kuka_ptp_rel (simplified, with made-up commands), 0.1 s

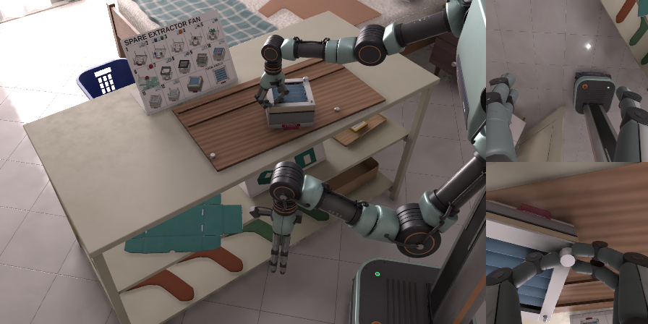R joints 50 9 32 6 -82 -43, 642 -330 114, 0 0 -100, 82 58 0, 11, tips 0 -15 129, 12 14 131, -12 13 130. L joints 21 14 94 15 -115 91, 512 318 192, 0 0 -100, 0 -100 0, 126, tips 0 75 145, 12 -74 147, -12 -74 147. Torso joints 853. Base. Camera 450 1027 1214, 15 -68 -71, -98 -20 -2

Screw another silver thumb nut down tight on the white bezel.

R: PTP_REL {A1 -0.17, A2 0.01, A3 0.31, A4 -0.02, A5 -0.08, A6 11.85}
R: GRIP(0.0)
